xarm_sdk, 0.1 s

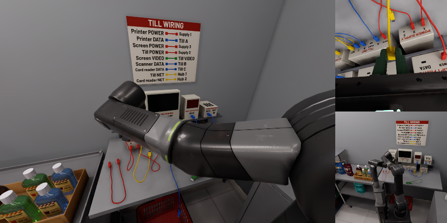R 1 498 1140, 29 42 -86, -82 57 0, 15. Base. Head 60 24. Camera -124 81 1426, 46 79 -41, 86 -51 0
arm.set_servo_cartesian([0.8, 497.6, 1140.3, 180.0, 30.9, -124.4])
arm.set_gripper_position(114)
base.move(0.0, 0.0, 0.0)
head.move(59.6, 24.0)

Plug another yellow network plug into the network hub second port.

arm.set_servo_cartesian([4.1, 491.7, 1205.7, 180.2, 38.3, -133.3])
arm.set_gripper_position(0)
base.move(0.1, 0.1, 0.0)
head.move(59.5, 24.1)
